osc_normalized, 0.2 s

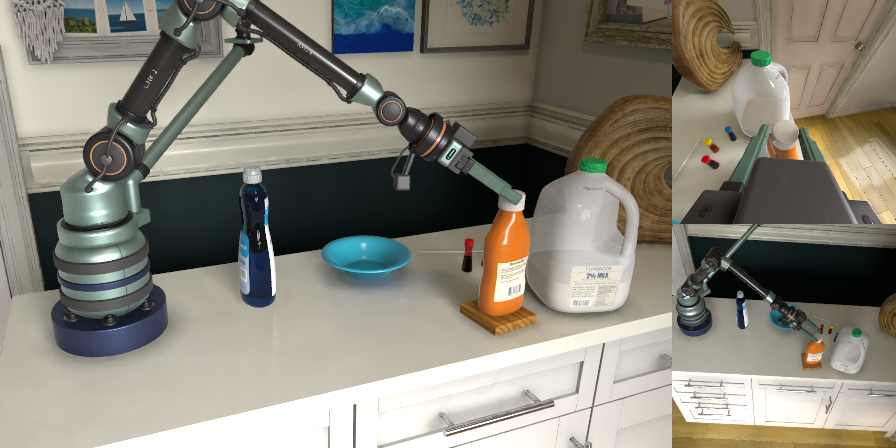R 558 306 223, 72 40 -57, 48 -88 0, 43. Camera 706 -647 522, -40 85 -36, 91 42 0

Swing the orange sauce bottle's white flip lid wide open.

[0.002, 0.000, -0.007, 0.005, 0.007, -0.005, 0.18]
